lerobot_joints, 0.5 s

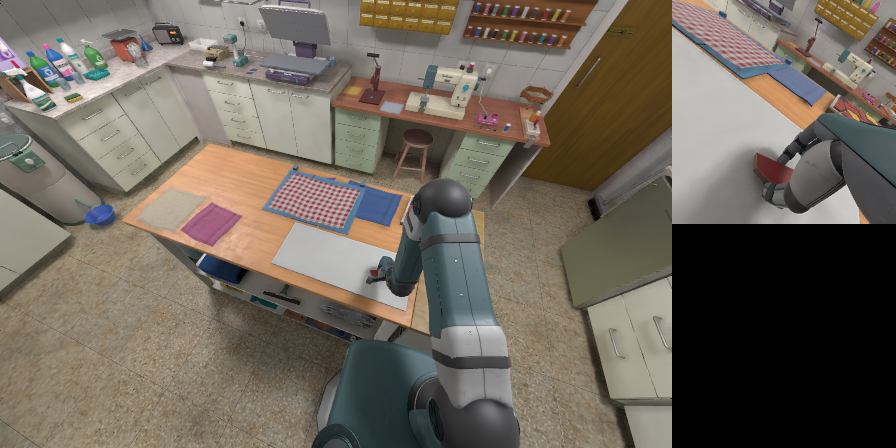R joints -20 63 125 -48 18, 465 174 23, 1 20 -98, 99 10 3, 16, tips 16 25 124, 16 67 125, 7 44 69. Torso joints 851. Base. Head 19 53. Camera 10 198 914, 57 20 -80, 33 -94 0
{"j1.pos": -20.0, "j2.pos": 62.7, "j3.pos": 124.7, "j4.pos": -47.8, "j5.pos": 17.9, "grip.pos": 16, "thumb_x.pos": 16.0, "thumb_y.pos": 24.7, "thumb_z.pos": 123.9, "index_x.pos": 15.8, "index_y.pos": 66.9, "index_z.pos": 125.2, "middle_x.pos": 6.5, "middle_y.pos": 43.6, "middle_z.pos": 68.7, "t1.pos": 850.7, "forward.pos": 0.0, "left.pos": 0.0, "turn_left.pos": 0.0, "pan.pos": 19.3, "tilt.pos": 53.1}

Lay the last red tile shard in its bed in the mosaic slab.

{"j1.pos": -22.8, "j2.pos": 61.3, "j3.pos": 124.0, "j4.pos": -45.0, "j5.pos": -14.4, "grip.pos": 0, "thumb_x.pos": 15.4, "thumb_y.pos": 28.4, "thumb_z.pos": 123.3, "index_x.pos": 16.2, "index_y.pos": 62.7, "index_z.pos": 124.4, "middle_x.pos": 6.5, "middle_y.pos": 43.6, "middle_z.pos": 69.0, "t1.pos": 850.7, "forward.pos": -0.1, "left.pos": 0.0, "turn_left.pos": 0.0, "pan.pos": 19.3, "tilt.pos": 53.1}
